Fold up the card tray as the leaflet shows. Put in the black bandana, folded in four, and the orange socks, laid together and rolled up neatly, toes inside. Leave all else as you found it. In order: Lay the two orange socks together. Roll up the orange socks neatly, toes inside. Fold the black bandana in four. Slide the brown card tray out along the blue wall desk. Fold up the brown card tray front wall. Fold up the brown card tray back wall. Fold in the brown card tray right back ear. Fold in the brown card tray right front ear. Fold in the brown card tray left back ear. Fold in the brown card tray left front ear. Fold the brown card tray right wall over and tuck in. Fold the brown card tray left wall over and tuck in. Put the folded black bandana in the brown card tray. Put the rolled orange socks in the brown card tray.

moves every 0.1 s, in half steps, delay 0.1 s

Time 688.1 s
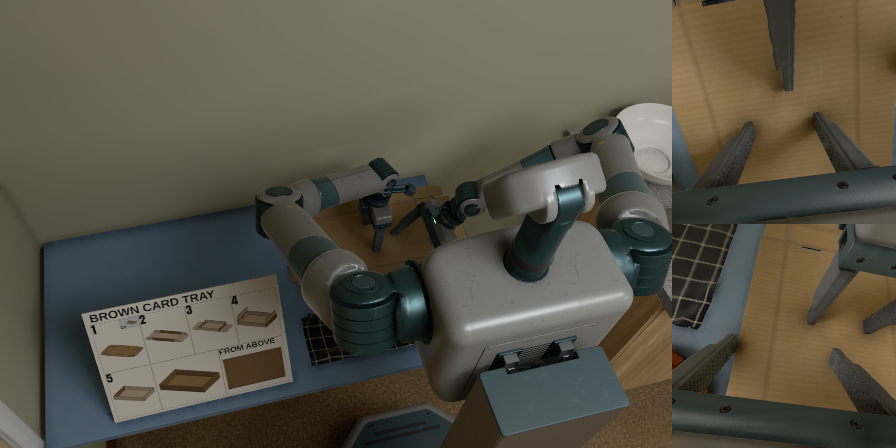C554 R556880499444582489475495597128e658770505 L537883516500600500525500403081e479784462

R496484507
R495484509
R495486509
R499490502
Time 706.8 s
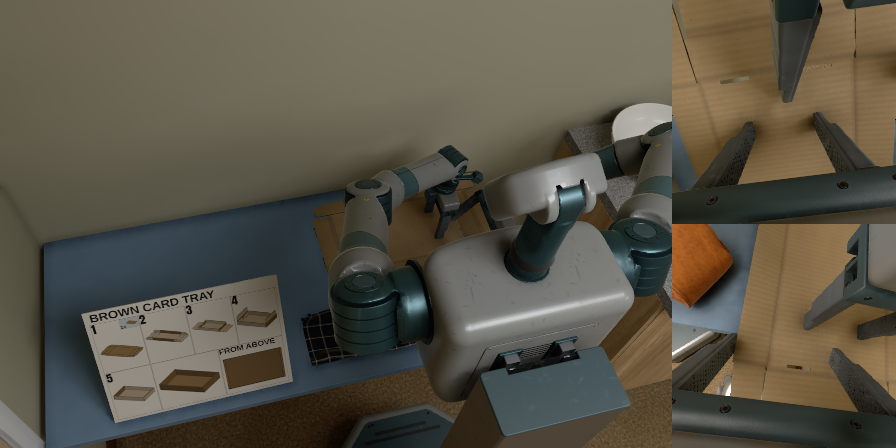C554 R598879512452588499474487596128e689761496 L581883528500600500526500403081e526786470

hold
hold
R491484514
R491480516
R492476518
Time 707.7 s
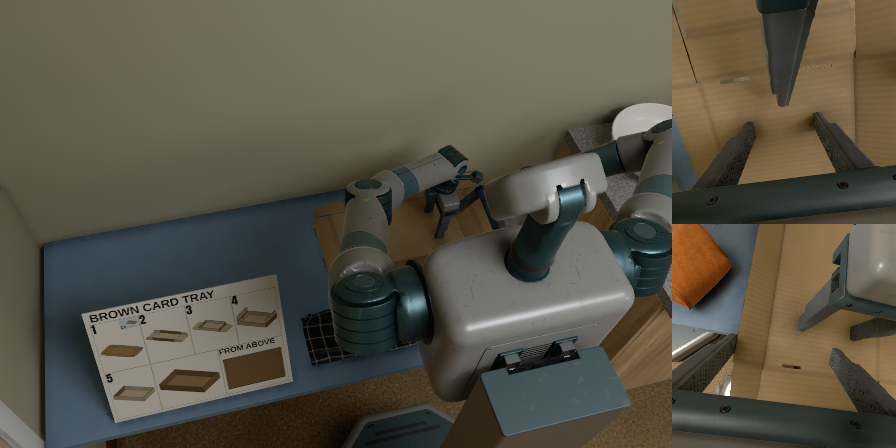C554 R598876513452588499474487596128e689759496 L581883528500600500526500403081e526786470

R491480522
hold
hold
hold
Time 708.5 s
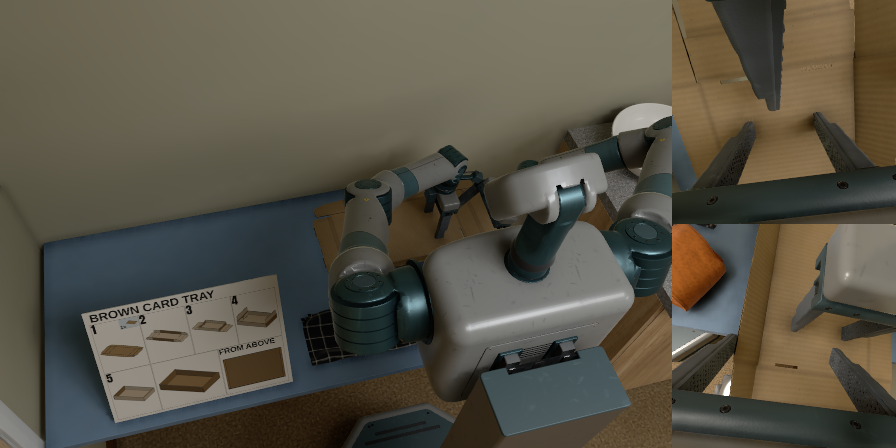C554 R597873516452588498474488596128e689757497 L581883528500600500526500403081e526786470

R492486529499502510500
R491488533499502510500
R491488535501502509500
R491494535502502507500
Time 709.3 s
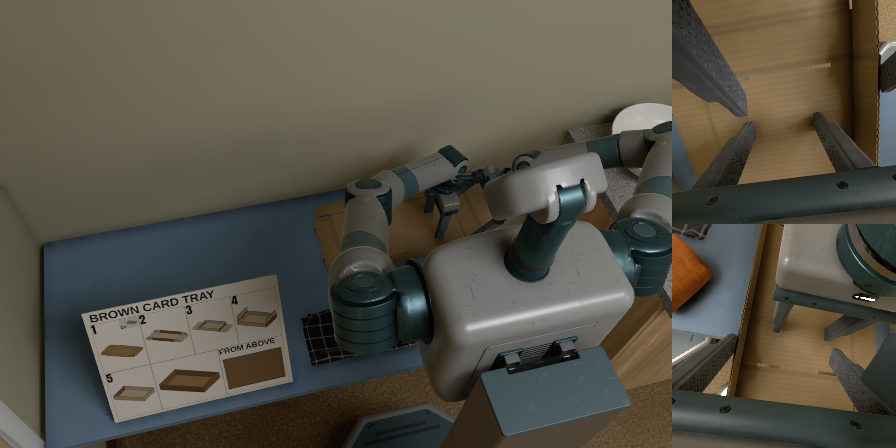C554 R595871523446584494474491596128e689760495 L581883528500600500526500403081e526786470

R494502525503502503500
hold
R496500511
hold
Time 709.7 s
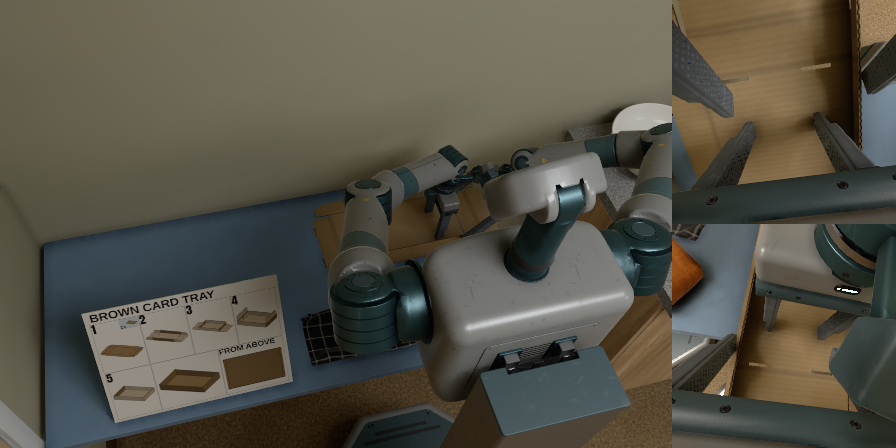C554 R594871525445583493474491596128e688762496 L581883528500600500526500403081e526786470

hold
hold
R497498503
R499498497
R501494490
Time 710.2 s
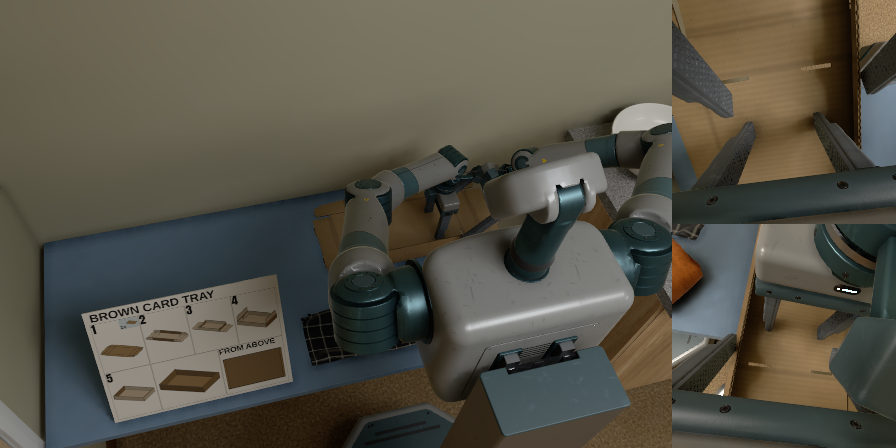C554 R594871525445583494474491596128e688762496 L581883528500600500526500403081e526786470

R503494484
R504492480
R505490478
R505488478
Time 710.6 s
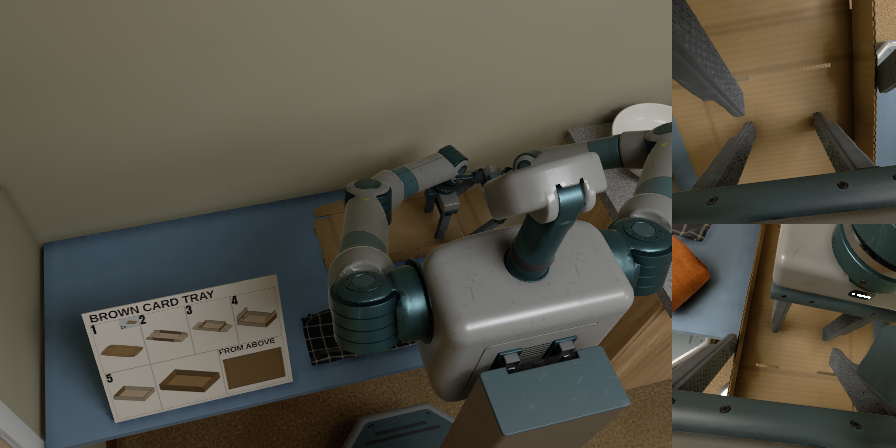C554 R595870522445583494475490596128e690760495 L582883528500600500526500403081e526786470

R505488478
R504492480
R503494484
hold
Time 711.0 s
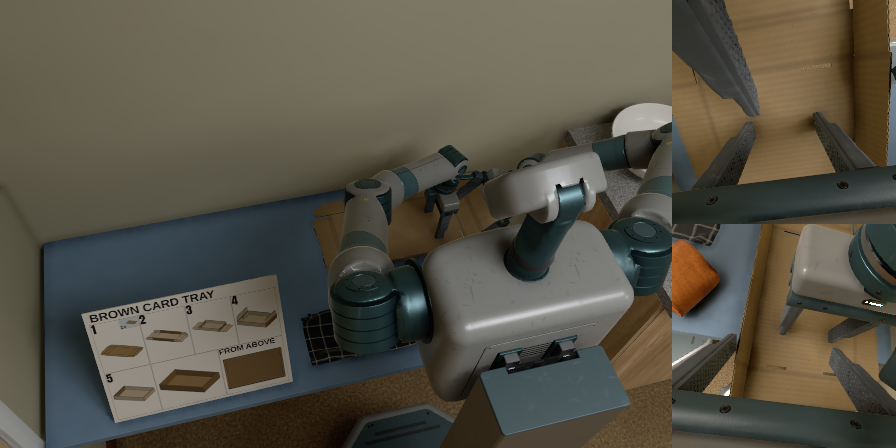C554 R596869519445583495475489596128e692758494 L582883528500600500526500403081e526786470

R499498496
hold
hold
hold
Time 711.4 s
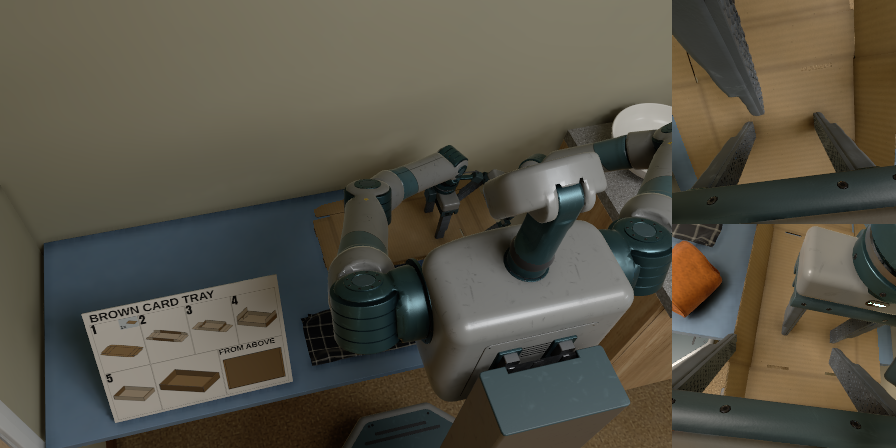C554 R597869518445583495475489596128e693758494 L582883528500600500526500403081e526786470

L501524492502502501460
L501518492502500501460
L501514492502500501460
L494498504500500500521
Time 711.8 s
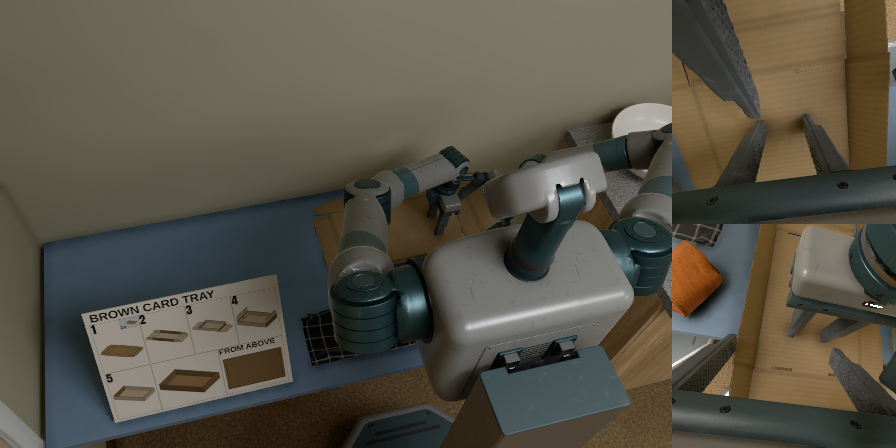C554 R597869518445583495475489596128e693758494 L583883527500600500525500403041e526786470

hold
hold
hold
hold
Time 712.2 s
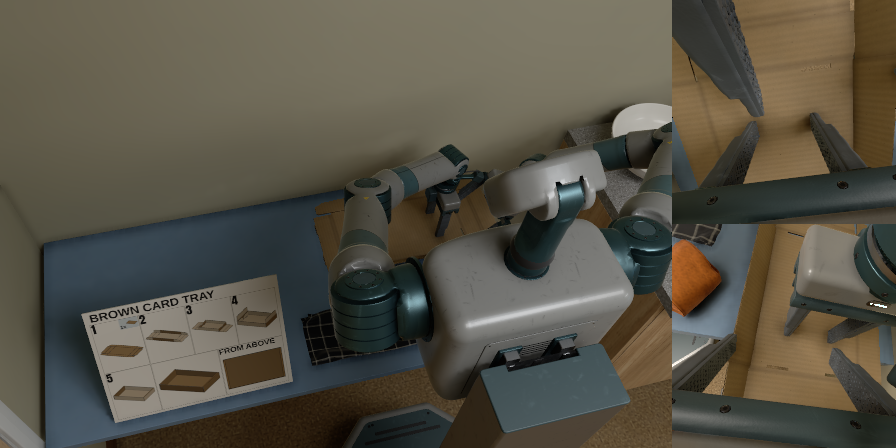C554 R597869519445583495475489596128e693758494 L582883528500600500525500403071e526786470

L497500495
L497506497
L499512497
L497518497
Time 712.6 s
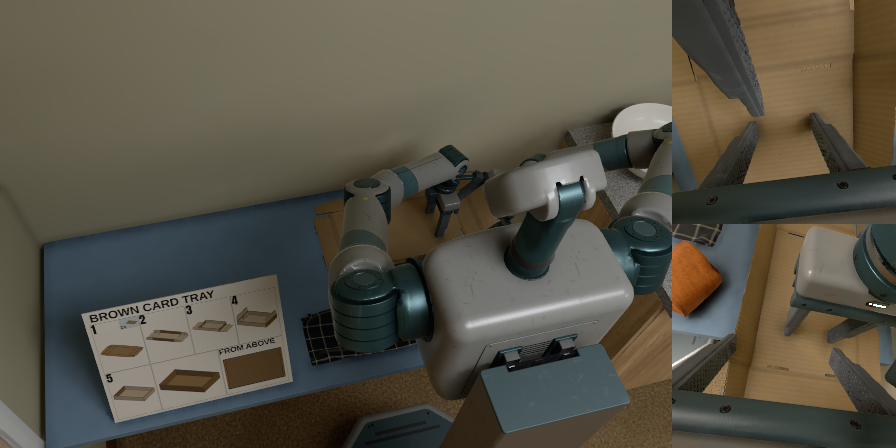C554 R597869518445583495475489596128e693758494 L582883528500600500525500403071e525786470

L497520497
L497522497
hold
hold
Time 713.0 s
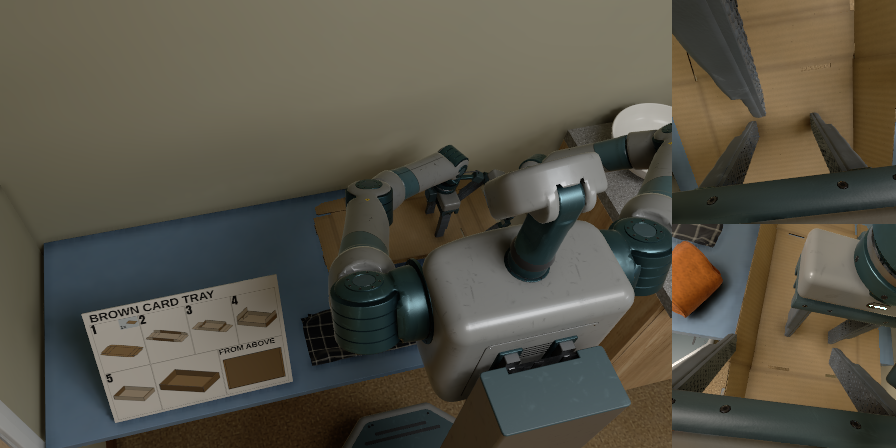C554 R597869518445583495475489596128e693758494 L582883528500600500525500403071e527786470

R499500496
R501500492 L497524497
R503500484
R504500482
R504508482
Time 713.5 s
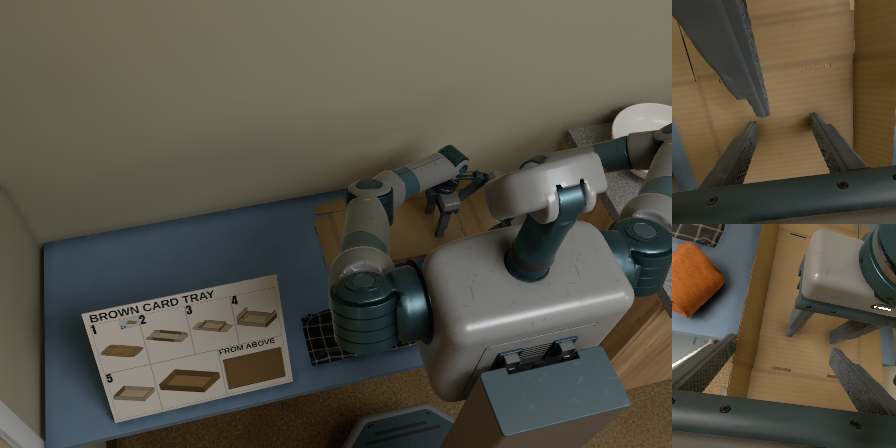C554 R597869517445583495475489596128e693758494 L582883528500600500525500403071e527786470

R502514486
R501520492
R498518499
R495510509
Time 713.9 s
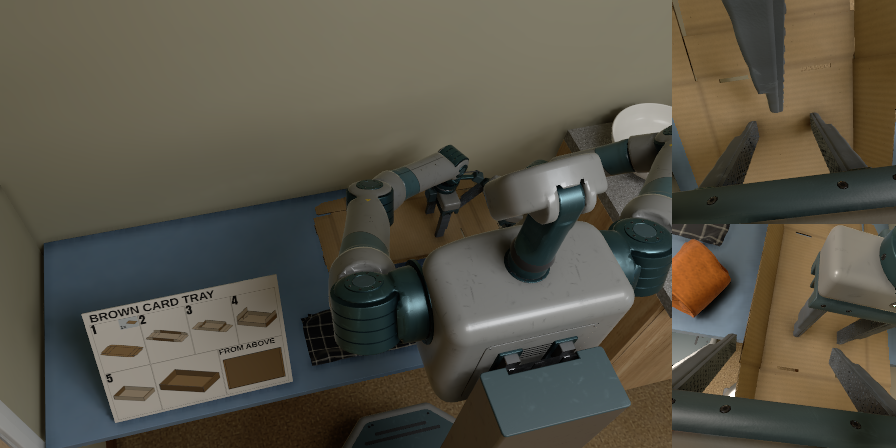C554 R598871514445583495475489596128e693759493 L582883528500600500525500403071e527786470

R494502519
R492496525
R491494527
R492492529
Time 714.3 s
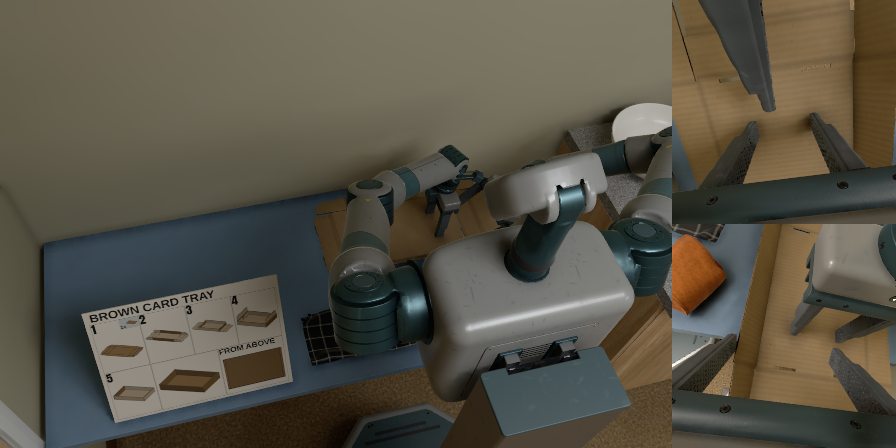C554 R597872516445583494475490596128e692760493 L582883528500600500525500403071e527786470

R492492531
R492492531
R492494531
R492498531
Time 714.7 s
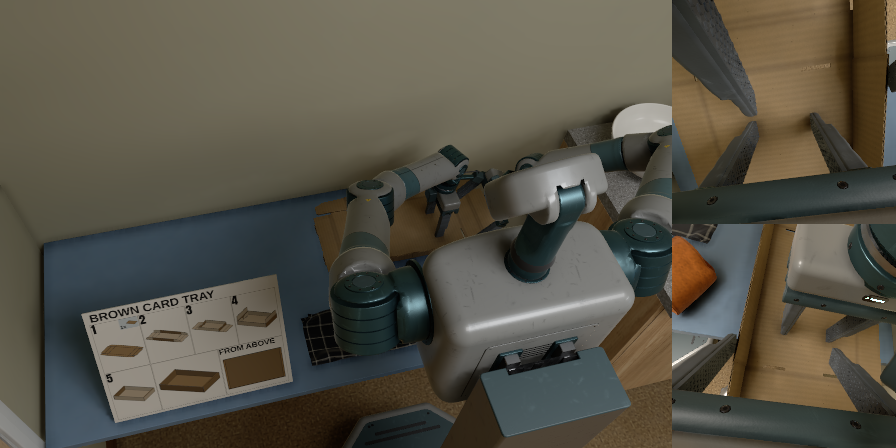C554 R596870521445583494475490596128e691761494 L582883528500600500526500403071e527786470

R492502531
R491504533
R492508531
R492512531
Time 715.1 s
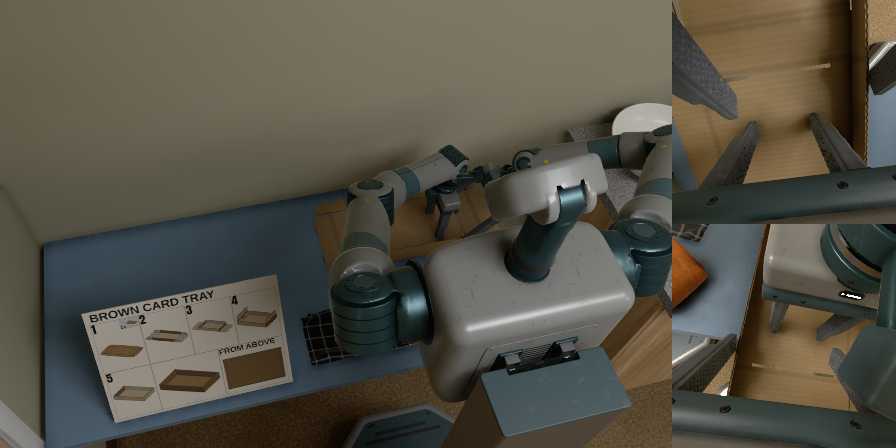C554 R595870525445583493474491596128e689762495 L582883528500600500526500403071e527786470

R493516529
R491518527
R492520523
R494520517
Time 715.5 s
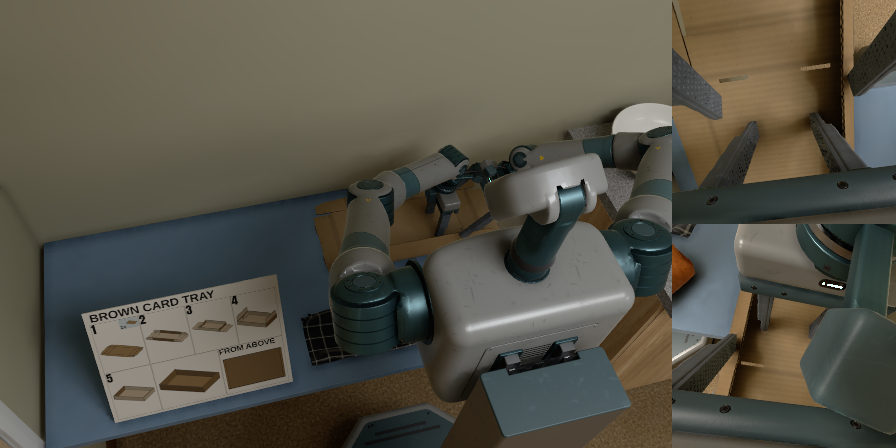C554 R594872529445583493474491596128e686765496 L582883528500600500526500403071e527786470

R496518513
hold
hold
hold
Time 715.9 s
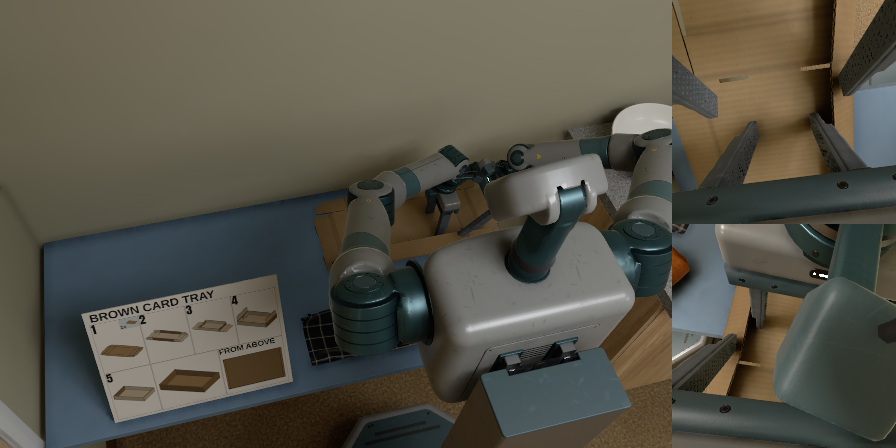C554 R593873530445583492474492596128e685766496 L582883528500600500526500403071e527786470

hold
hold
hold
hold
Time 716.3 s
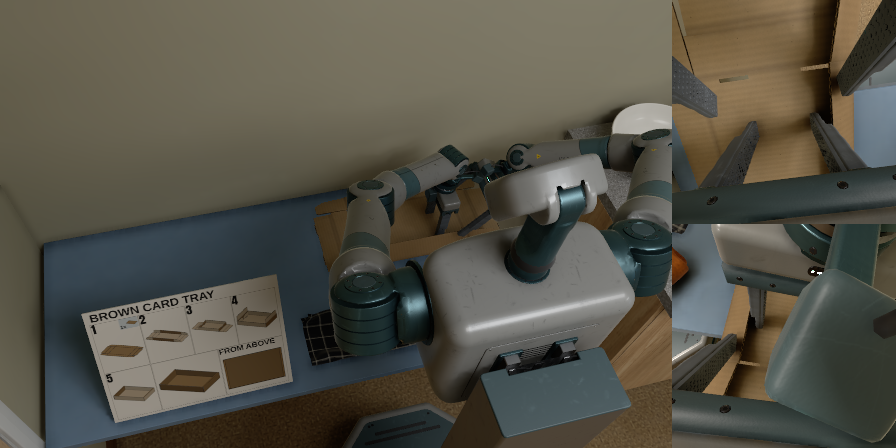C554 R593874531445583492474492596128e685767496 L582883528500600500526500403071e527786470

hold
hold
hold
hold
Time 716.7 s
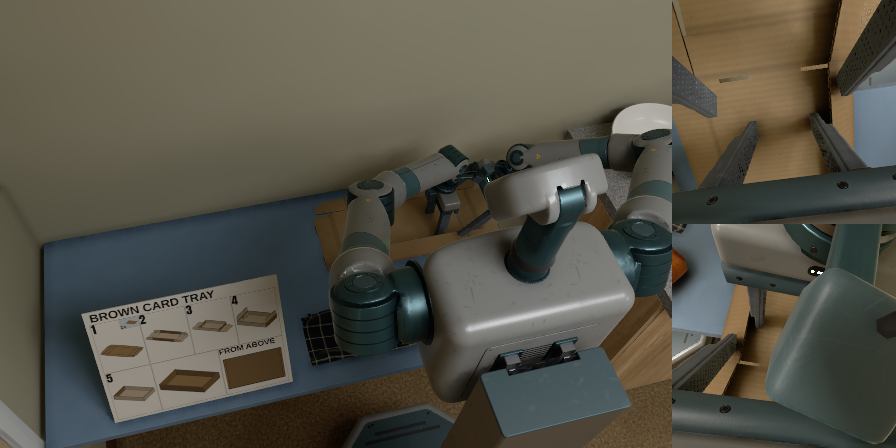C554 R593874531445583492474492596128e685767496 L582883528500600500526500403071e527786470

hold
hold
R497504503
R498500499
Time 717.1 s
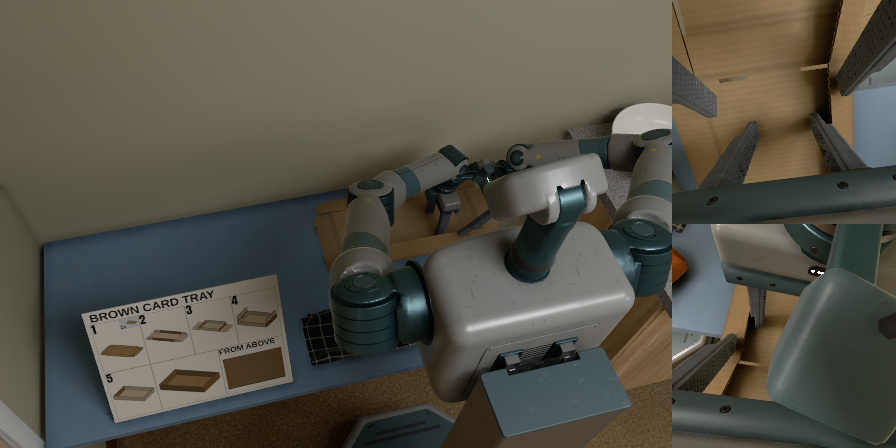C554 R593874531445583492474492596128e685767496 L582883528500600500526500403071e527786470

R499492496 L497522495
R501486490
R503482484e515476501
R502480480
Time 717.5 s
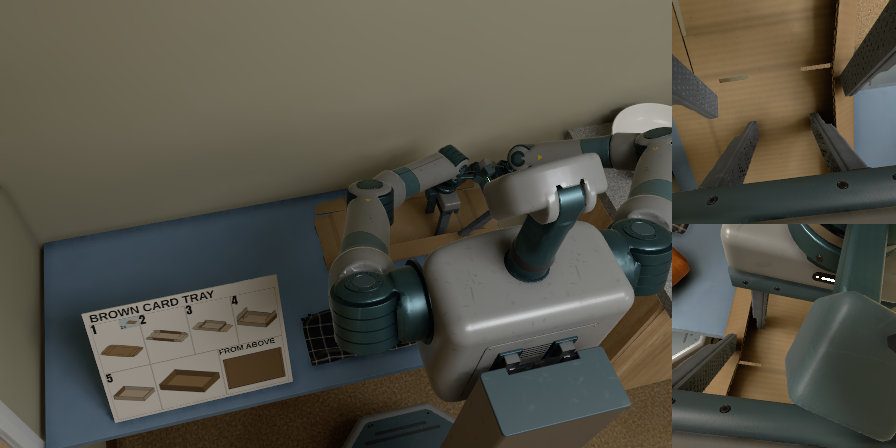C554 R594872529445583493474491596128e687764496 L582883528500600500526500403071e527786470

R504482476
R504486476
R504488474
R507488473
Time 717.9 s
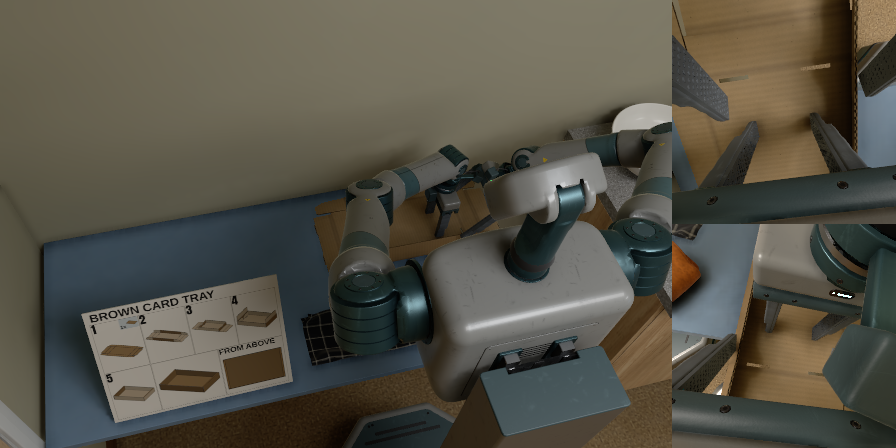C554 R595870525445583495475490596128e689760495 L582883528500600500526500403071e527786470

R507484473
R506484475
R503486478
R501488484
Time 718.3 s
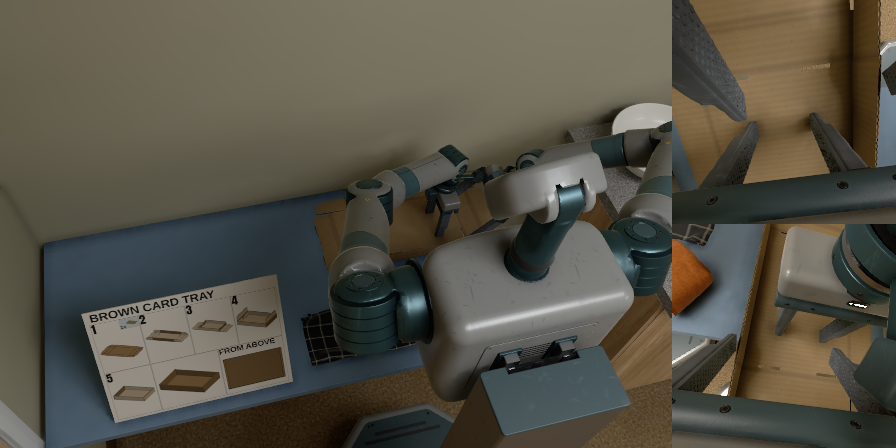C554 R596868521445583495475489596128e692758495 L582883528500600500526500403071e527786470

hold
hold
hold
R501500498
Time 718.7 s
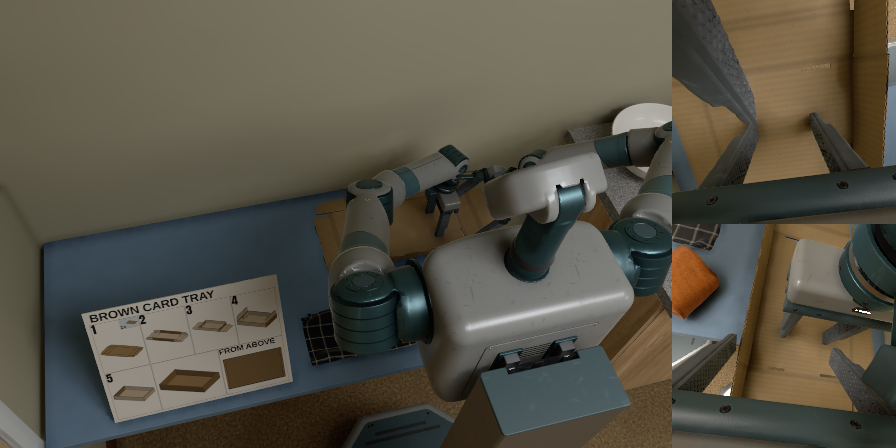C554 R596866520445583495475489596128e693757494 L582883528500600500526500403071e527786470

hold
hold
L497518495
L497514495
L497512495
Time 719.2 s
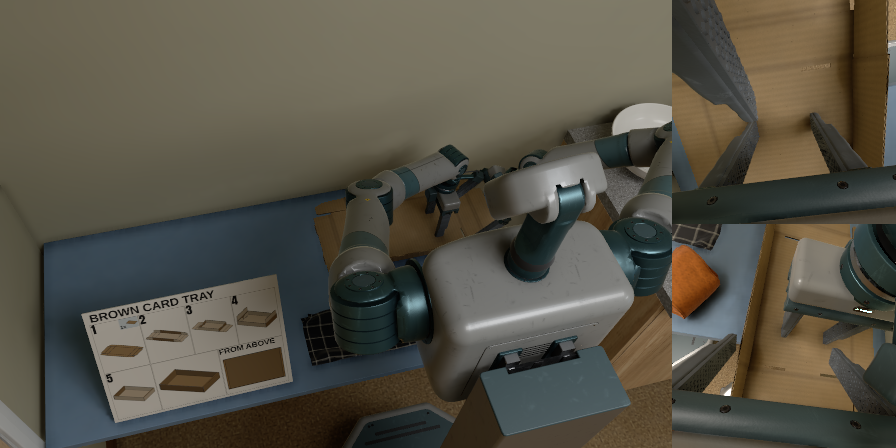C554 R596866519445583495475489596128e693757494 L582883528500600500526500403071e527786470

L497510495
hold
L497508495
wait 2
R502498480
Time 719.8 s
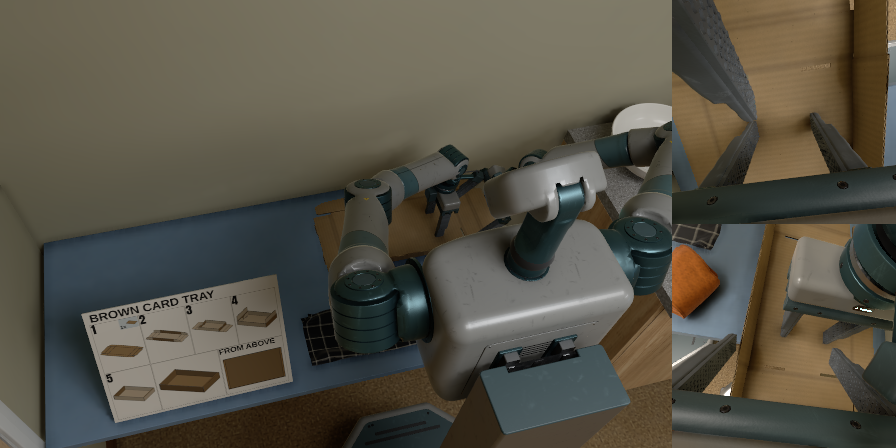C554 R596866520445583495475489596128e693757494 L582883528500600500526500403071e526786470

R507496460
R510494444
R511494441
R513494441
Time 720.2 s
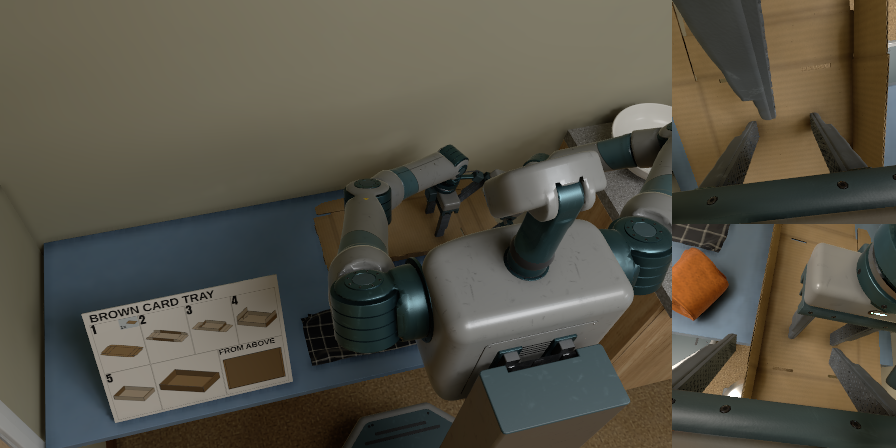C554 R598866515445583495475489596128e695755493 L582883528500600500526500403071e526786470

R512496445
R507496460
hold
hold
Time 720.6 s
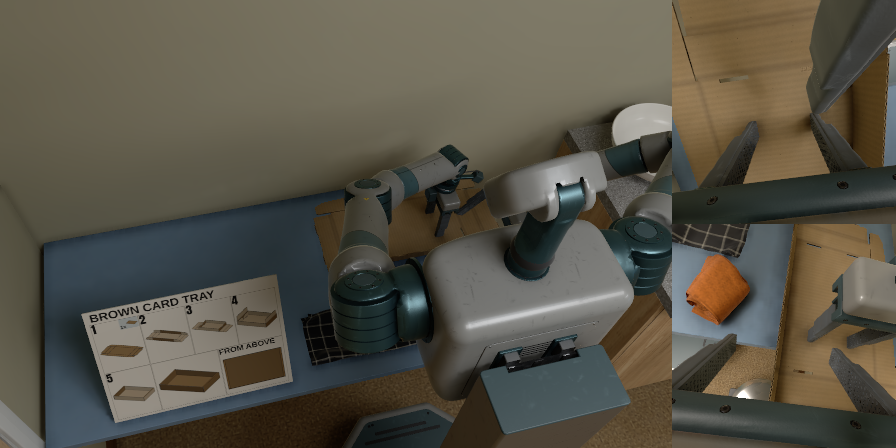C554 R600865506445583495475489596128e699754491 L582883528500600500526500403071e526786470

hold
hold
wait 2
R497498495
hold
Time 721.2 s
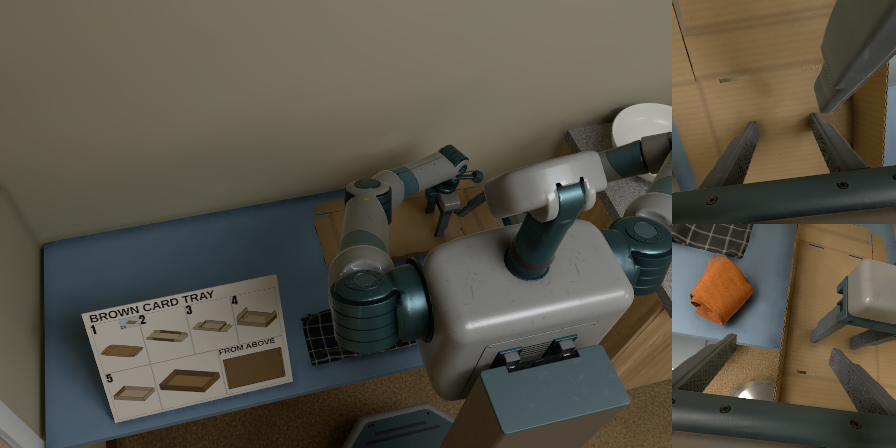C554 R600865505445583495475489596128e699754490 L582883528500600500526500403071e526786470

hold
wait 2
L499508491
L501510485
L501510477
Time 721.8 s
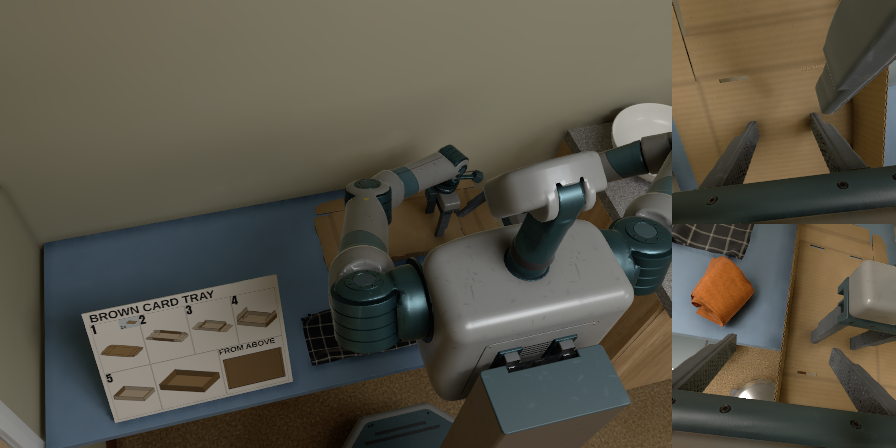C554 R600865505445583495475489596128e699754490 L582883528500600500526500403071e526786470

L504510470
L505510466
L506508464
L506510464
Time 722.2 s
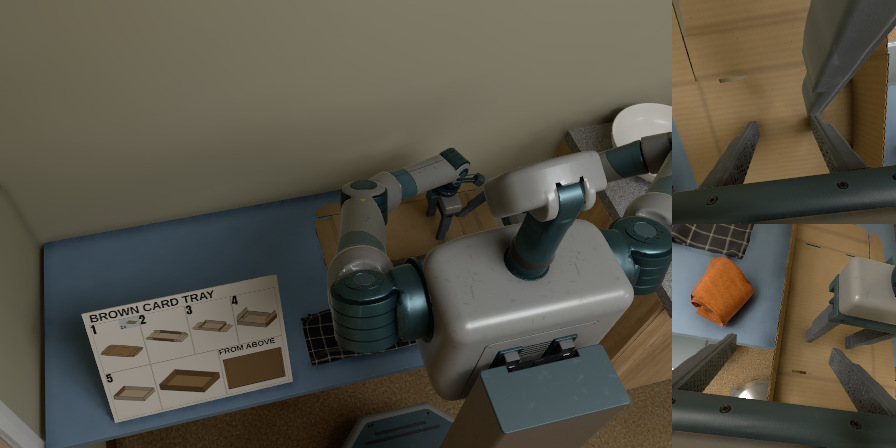C554 R600865505445583495475489596128e699754490 L583883525500600500525500403071e523787470

L505510466
L505510466
L507510466
L506510470
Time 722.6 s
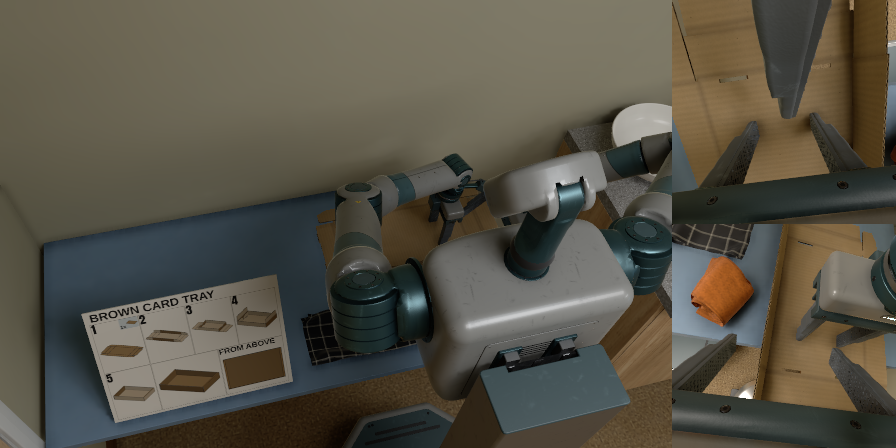C554 R600865505445583495475489596128e699754490 L584883520500600500525500403071e520789469

L504510474
hold
hold
hold
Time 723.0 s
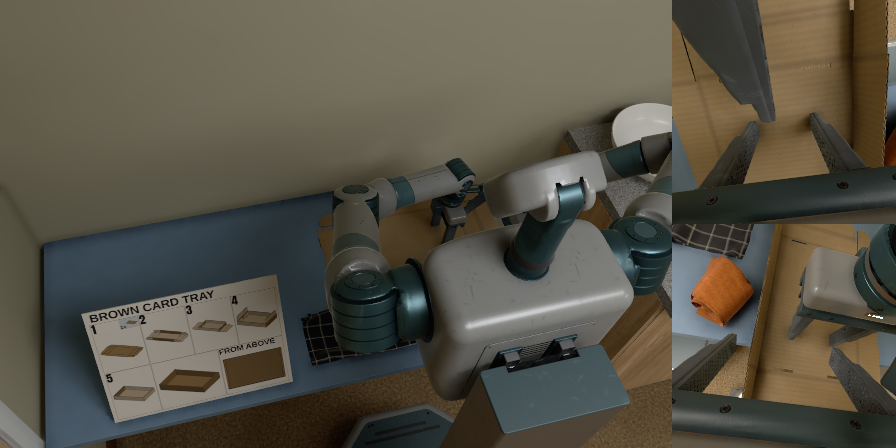C554 R600865505445583495475489596128e699754490 L585883517500600500525500403071e519789468

L497498495
L498496493
L497492495
L497486497
L499486497
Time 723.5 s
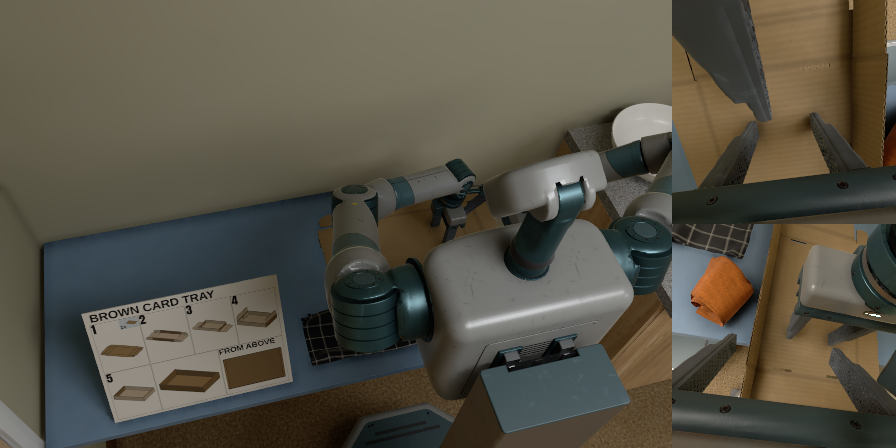C554 R600865505445583495475489596128e699754490 L585883516500600500525500403071e519789468

hold
hold
hold
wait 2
L495500496
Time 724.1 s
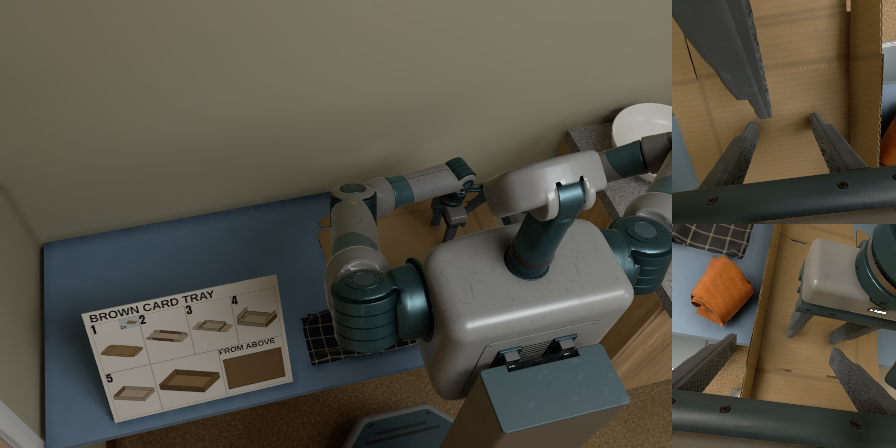C554 R600865505445583495475489596128e699754490 L585881516500600500525500403071e518789469

hold
hold
hold
L501498498500500500485
